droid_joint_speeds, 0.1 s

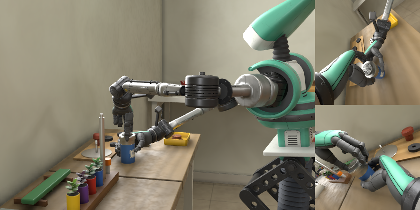R joints 74 -3 -95 56 -150 -6 -58, 537 298 908, -24 94 -25, 97 25 0, 47, tips 15 17 124, 21 79 125, 5 79 125, -13 79 122, -28 75 109. L joints 111 68 -107 88 123 -60 -52, 536 302 964, 0 1 -100, -46 89 1, 54, tips 16 -13 124, 24 -82 125, 7 -83 126, -10 -43 56, -22 -41 51. Torso joints 239. Base. Camera -210 1548 1364, 44 -88 -19, -89 -45 0

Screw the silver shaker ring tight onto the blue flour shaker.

[0.00, 0.00, 0.00, -0.01, 0.00, 0.00, 0.00, 0.67, 0.000, 0.000, 0.000, 0.000, 0.000, 0.000, 0.000, 0.000, 0.000, 0.000, 0.000, 0.000, 0.000, 0.000, 0.000, -0.34, -0.77, 0.33, -1.14, 0.33, -1.45, -1.98, 0.58, 0.000, 0.000, 0.000, 0.000, 0.000, 0.000, 0.000, 0.000, 0.000, 0.000, 0.000, 0.000, 0.000, 0.000, 0.000, 0.000, 0.000, 0.000, 0.00]
